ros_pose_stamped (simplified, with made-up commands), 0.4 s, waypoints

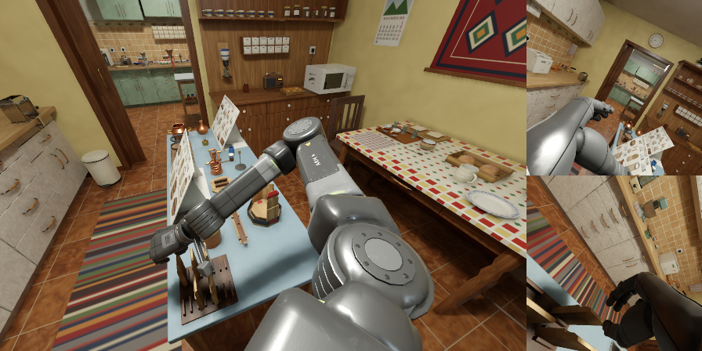R 439 -175 162, 37 -18 -91, 54 84 5, 20, tips 15 29 124, 24 64 126, 6 64 125, -10 40 66, -22 39 60. L 498 12 527, 22 -93 -28, -96 -14 -26, 96, tips 15 12 123, 21 -106 124, 4 -106 125, -13 -107 122, -28 -104 102. Base. Head -55 37. Camera 43 -72 688, 46 -65 -60, -81 -58 0
right_pose: {position: {x: 0.4387, y: -0.1746, z: 0.1621}, orientation: {x: 0.279, y: 0.937, z: -0.034, w: 0.208}}
right_gripper: {position: 0.0201}
right_thumb: {thumb_x: 0.0149, thumb_y: 0.0293, thumb_z: 0.1239}
right_index: {index_x: 0.0241, index_y: 0.0644, index_z: 0.1258}
right_middle: {middle_x: 0.0063, middle_y: 0.0643, middle_z: 0.1253}
right_ring: {ring_x: -0.0098, ring_y: 0.0400, ring_z: 0.0658}
right_little: {little_x: -0.0215, little_y: 0.0387, little_z: 0.0596}
left_pose: {position: {x: 0.4979, y: 0.0121, z: 0.5269}, orientation: {x: 0.554, y: -0.579, z: 0.515, w: 0.306}}
left_gripper: {position: 0.0960}
left_thumb: {thumb_x: 0.0150, thumb_y: 0.0120, thumb_z: 0.1231}
left_index: {index_x: 0.0211, index_y: -0.1056, index_z: 0.1242}
left_middle: {middle_x: 0.0040, middle_y: -0.1062, middle_z: 0.1253}
left_ring: {ring_x: -0.0126, ring_y: -0.1069, ring_z: 0.1215}
left_little: {little_x: -0.0281, little_y: -0.1044, little_z: 0.1022}
base: {forward: 0.0000, left: 0.0000, turn_left: 0.000}
head: {pan: -0.952, tilt: 0.645}

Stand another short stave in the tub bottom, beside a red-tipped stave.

right_pose: {position: {x: 0.4382, y: -0.1755, z: 0.1588}, orientation: {x: 0.279, y: 0.937, z: -0.034, w: 0.208}}
right_gripper: {position: 0.0207}
right_thumb: {thumb_x: 0.0148, thumb_y: 0.0292, thumb_z: 0.1239}
right_index: {index_x: 0.0241, index_y: 0.0647, index_z: 0.1256}
right_middle: {middle_x: 0.0062, middle_y: 0.0635, middle_z: 0.1253}
right_ring: {ring_x: -0.0098, ring_y: 0.0401, ring_z: 0.0657}
right_little: {little_x: -0.0213, little_y: 0.0387, little_z: 0.0596}
left_pose: {position: {x: 0.4977, y: 0.0119, z: 0.5270}, orientation: {x: 0.554, y: -0.579, z: 0.514, w: 0.305}}
base: {forward: 0.0001, left: -0.0002, turn_left: 0.000}
head: {pan: -0.953, tilt: 0.647}
